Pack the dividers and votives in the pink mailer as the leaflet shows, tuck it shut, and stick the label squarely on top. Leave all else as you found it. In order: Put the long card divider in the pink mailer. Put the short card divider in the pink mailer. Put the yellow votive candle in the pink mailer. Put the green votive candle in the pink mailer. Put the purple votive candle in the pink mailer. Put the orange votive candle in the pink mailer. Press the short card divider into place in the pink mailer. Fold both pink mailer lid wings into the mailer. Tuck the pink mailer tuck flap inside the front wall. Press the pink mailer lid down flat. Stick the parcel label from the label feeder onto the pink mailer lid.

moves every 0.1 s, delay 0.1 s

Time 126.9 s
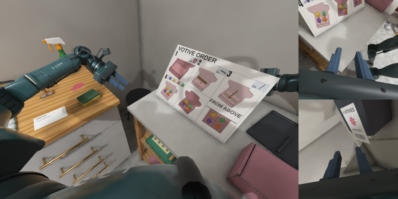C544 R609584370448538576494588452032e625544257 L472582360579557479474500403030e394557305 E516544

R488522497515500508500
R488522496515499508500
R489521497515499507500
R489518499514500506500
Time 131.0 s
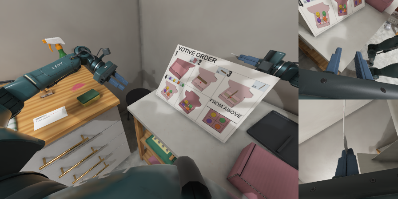C544 R606550382440502580479596483000e620544266 L472582360579557479474500403030e394557305 E516544

R472466483
R461468477
R456470474
R456469473
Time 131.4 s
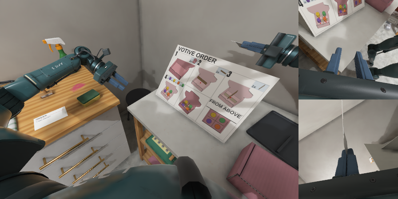C544 R594538375440501580479596483000e627536255 L472582360579557479474500403030e394557305 E516544

R455470473
R455470473500499500500
R455473474500498500500
R456479475
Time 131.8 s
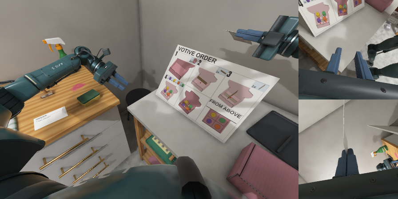C544 R572523362439501580479596483000e629527248 L472582360579557479474500403030e394557305 E516544

R457493478500497500500
R457509480500495500500
R458526483500493500500
R459536485500492500500
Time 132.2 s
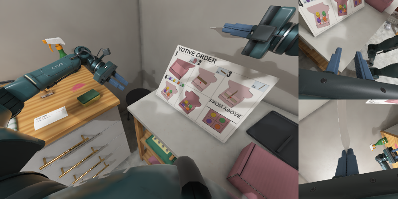C544 R555524354436501577480596482000e629527248 L472582360579557479474500403030e394557305 E516544

R459541486500492500500
R459543485500492500500
R459544485500492500500
R460543485500492500500
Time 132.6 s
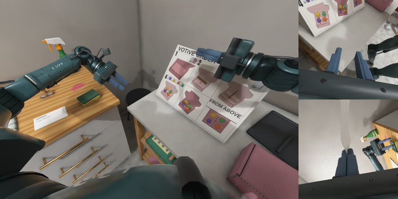C544 R537542348427502569483596479000e626542255 L472582360579557479474500403030e394557305 E516544

R459543485500491500500
R460543486500492501500
R460543486500492501500
R462541486500492500500
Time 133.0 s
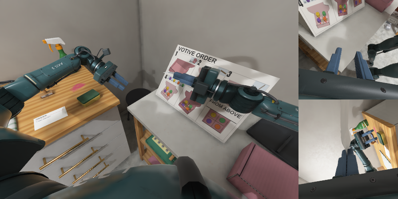C544 R517564341418501558485596477000e619560261 L472582360579557479474500403030e394557305 E516544

R471531489500494500500
R481521493499496500500
R490510496
hold
